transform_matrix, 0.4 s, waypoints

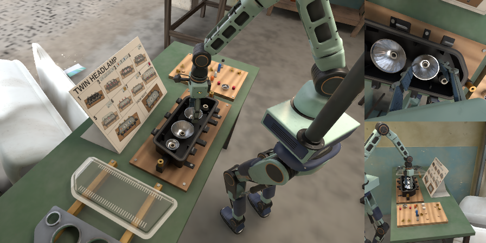R 306 349 57, 0 0 -100, 92 -39 0, 78. Base. Camera -259 779 765, 56 -37 -74, -49 -87 6
matrix: 0.393 0.920 0.005 0.306 0.920 -0.393 0.000 0.349 0.002 0.004 -1.000 0.057; gripper: 0.078
base: 0.000 0.000 0.000

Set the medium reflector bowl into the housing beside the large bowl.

matrix: 0.393 0.920 0.005 0.307 0.920 -0.393 0.000 0.348 0.002 0.004 -1.000 0.057; gripper: 0.089
